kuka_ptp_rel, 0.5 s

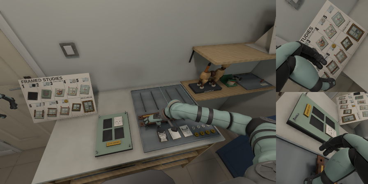R joints 31 60 -53 114 82 -54 -1, 372 -163 92, 0 0 -100, 40 91 0, 61, tips 13 3 105, 20 78 106, 5 75 105. L joints 34 104 -38 105 115 -52 15, 440 447 312, 0 0 -100, -97 25 0, 30, tips 12 -18 104, 17 -61 105, 4 -61 105. Torso joints 380. Base. Head -12 42. Camera 83 -16 666, 71 -15 -69, -20 -98 0

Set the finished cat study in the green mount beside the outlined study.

R: PTP_REL {A1 -5.27, A2 5.10, A3 1.64, A4 -5.58, A5 23.11, A6 -4.07, A7 -37.69}
R: GRIP(63.9)
R: SET_thumb({thumb_x 0.0, thumb_y -1.9, thumb_z -0.9})
R: SET_middle({middle_x 0.0, middle_y 1.9, middle_z 0.0})
L: PTP_REL {A1 -0.02, A2 -0.24, A3 -0.07, A4 -0.08, A5 -0.26, A6 0.01, A7 0.08}
L: GRIP(30.7)
SET_torso({t1 1.2})
